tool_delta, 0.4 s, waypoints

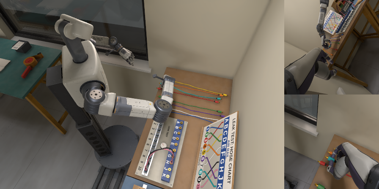R 64 1150 917, -29 95 10, 34 0 94, 0, tips 18 35 106, 18 57 108, 6 44 63, -10 42 57, -21 41 52. L -179 1088 1101, 38 92 -8, -61 32 73, 10, tips 15 -29 124, 15 -65 125, 6 -44 74, -10 -40 66, -21 -39 59. Base. Camera 1203, -7 81 58, 100 8 0

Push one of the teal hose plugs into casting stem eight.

R500500500500500500499t504525481i506475480m500500500r500501499l500500499 L500500500500500500501t500500500i500500500m500500500r500500500l501499500 B500500462
